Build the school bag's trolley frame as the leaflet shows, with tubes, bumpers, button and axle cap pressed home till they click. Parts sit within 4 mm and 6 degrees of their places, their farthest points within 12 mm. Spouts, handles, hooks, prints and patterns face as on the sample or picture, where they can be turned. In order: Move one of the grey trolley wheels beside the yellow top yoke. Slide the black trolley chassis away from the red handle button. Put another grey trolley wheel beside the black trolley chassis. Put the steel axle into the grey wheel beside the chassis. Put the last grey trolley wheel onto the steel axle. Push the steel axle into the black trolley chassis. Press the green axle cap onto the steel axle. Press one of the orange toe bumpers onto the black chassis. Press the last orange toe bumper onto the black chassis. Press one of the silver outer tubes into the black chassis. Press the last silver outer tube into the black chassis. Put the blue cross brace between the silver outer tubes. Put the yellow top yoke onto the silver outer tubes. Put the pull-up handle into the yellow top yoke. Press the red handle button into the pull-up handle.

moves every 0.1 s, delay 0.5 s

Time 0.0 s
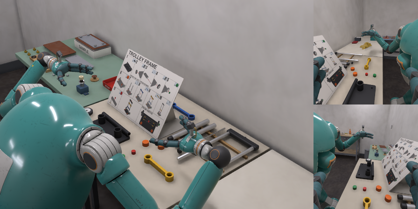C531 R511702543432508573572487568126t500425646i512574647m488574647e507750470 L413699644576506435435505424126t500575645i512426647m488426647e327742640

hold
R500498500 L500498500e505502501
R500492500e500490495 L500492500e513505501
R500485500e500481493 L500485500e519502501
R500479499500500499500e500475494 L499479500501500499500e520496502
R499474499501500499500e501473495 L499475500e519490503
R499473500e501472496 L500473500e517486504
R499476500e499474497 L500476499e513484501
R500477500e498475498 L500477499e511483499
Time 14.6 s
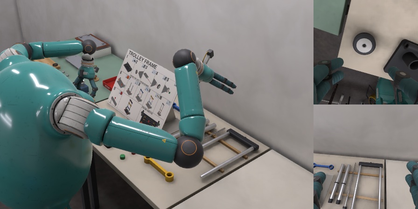C531 R553668569552564556574500432126t500425646i512574647m488574647e523674477 L413735667486597479583500444072t500545645i512456647m488456647e349677662

L500518500
L500514500
L500508500
hold
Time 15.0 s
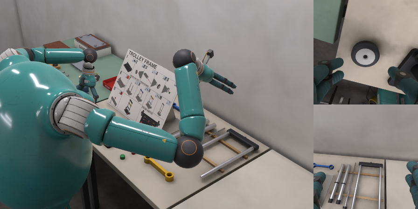C531 R553668569552564556574500432126t500425646i512574647m488574647e523674477 L413749668485597478583500444072t500545645i512456647m488456647e351683660

hold
L501500500t500496500i500504500m500504500
Lt500495500i500505500m500505500
L501500500t500495500
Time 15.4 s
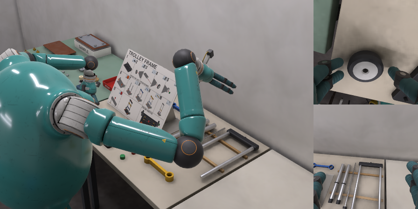C531 R553668569552564556574500432126t500425646i512574647m488574647e523674477 L413757669485597479583500444072t500545645i512456647m488456647e352687659

Lt500495500i500505500m500505500
Lt500495500i500505500m500505500
Lt500495500i500505500m500505500
Lt500495500i500505500m500505500
Lt500499500i500505500m500501500
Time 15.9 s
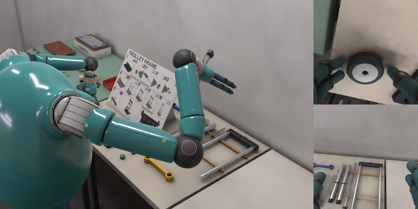C531 R553668569552564556574500432126t500425646i512574647m488574647e523674477 L413758669485597479583500444067t500543645i512458646m488459647e352688659

Li500505500
Lt500501500i500501500
Lt500493499i500504500m500505499
Lt500486497i500508498m500510498
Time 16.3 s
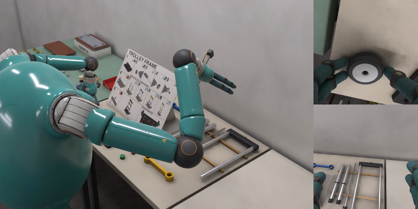C531 R553668569552564556574500432126t500425646i512574647m488574647e523674477 L413758669485597479583500444057t500537646i512462646m488464647e352688659

Lt500481496i500512498m500514498
Li500513498
L500499500t500483496i500513498m500514498
L500492500
L501483499m500514497
L505477493500502500500
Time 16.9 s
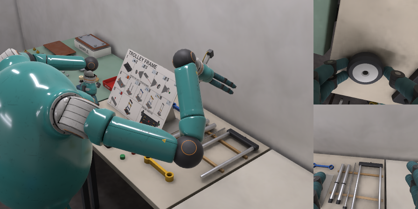C531 R553668569552564556574500432126t500425646i512574647m488574647e523674477 L413758669486597479583500444053t500535645i512465647m488465647e352688659

L510475484500504500500
L516474474500507500500e512492505
L522474466499510500500
L525477462499511501500
